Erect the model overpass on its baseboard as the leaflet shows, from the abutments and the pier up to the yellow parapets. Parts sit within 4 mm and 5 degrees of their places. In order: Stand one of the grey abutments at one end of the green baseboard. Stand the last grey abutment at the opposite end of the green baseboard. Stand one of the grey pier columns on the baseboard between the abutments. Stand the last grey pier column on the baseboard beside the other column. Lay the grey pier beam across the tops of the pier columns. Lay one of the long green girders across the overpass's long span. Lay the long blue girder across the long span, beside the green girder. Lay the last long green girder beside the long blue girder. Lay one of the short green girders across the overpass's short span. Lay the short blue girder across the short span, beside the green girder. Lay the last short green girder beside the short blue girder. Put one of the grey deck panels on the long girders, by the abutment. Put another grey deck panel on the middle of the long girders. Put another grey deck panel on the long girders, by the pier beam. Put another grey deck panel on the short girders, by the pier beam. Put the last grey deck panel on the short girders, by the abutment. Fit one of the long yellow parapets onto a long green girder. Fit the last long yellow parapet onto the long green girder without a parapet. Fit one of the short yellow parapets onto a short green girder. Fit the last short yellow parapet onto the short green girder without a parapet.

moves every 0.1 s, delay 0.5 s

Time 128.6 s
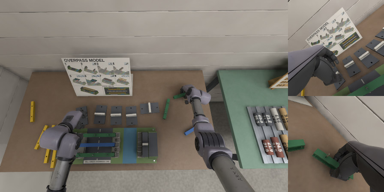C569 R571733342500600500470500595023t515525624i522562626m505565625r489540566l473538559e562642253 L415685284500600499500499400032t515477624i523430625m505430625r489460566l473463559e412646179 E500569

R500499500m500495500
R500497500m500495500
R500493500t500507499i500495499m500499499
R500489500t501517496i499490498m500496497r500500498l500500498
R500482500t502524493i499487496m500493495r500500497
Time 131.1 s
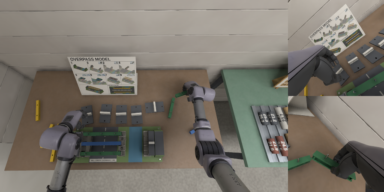C568 R572713342501600500471500596008t515532624i521555626m505554625r488542556l472540551e565641245 L415679285500600499499499400032t515477624i523430625m505430625r489460566l473463559e413640181 E500569

B489565501
B489564501
B490560501
B491556501
B492547501
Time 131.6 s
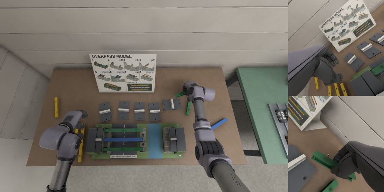C569 R568714342500600500469500595008t515532624i521555626m505554625r488542556l472540551e564641245 L413680282500600499501499400032t515477624i523430625m505430625r489460566l473463559e414641178 E500569

B493540501
B495530500
B497520500
B499510500
hold
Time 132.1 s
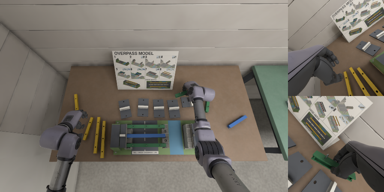C569 R570715343500600500470500595008t515532624i521555626m505554625r488542556l472540551e564643246 L414681284500600499500499400032t515477624i523430625m505430625r489460566l473463559e414642180 E500569

hold
hold
hold
hold
hold
